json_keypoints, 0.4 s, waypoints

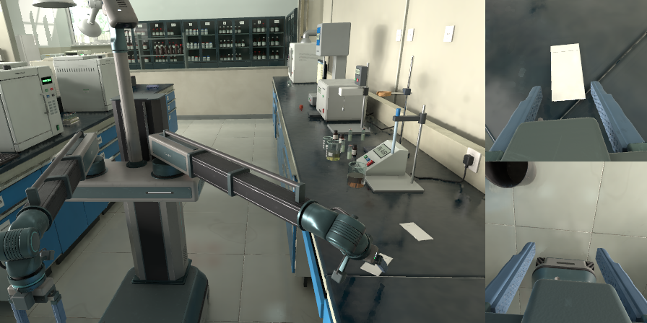R 719 37 815, 0 0 -100, 0 -100 0, 80. L 539 837 883, -54 45 -71, 65 76 -1, 64. Camera 1281 556 1446, -94 -6 -35, -6 100 -3
{"right": {"points": [719.0, 37.5, 935.4, 718.8, 87.4, 815.4, 718.8, -12.6, 815.5]}, "left": {"points": [603.4, 783.1, 968.5, 565.9, 868.9, 882.6, 511.7, 804.7, 883.2]}}

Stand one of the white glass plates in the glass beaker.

{"right": {"points": [718.9, 37.4, 935.3, 718.8, 87.4, 815.3, 718.8, -12.6, 815.3]}, "left": {"points": [593.3, 794.4, 959.1, 564.3, 873.3, 863.7, 510.1, 809.2, 864.0]}}
